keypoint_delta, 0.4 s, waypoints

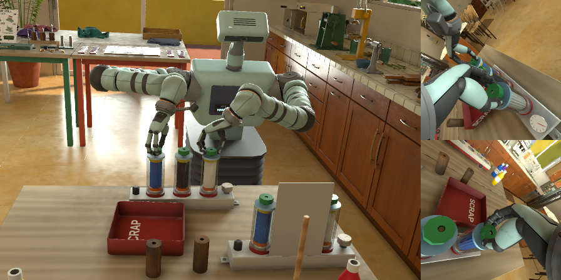R -125 528 1230, 0 100 0, -48 0 -88, 24, tips 7 22 103, 22 55 105, 6 62 105. L 38 529 1254, 0 100 0, 100 0 0, 26, tips 13 -20 104, 21 -58 105, 5 -59 105. Base. Camera 1518, 2 37 93, 100 -7 0

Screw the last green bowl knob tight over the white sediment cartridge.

R499500501493499486507499512t515526490i496491497m499483494 L498500500486499501516499501t497476492i497513496m500513495 B500500500
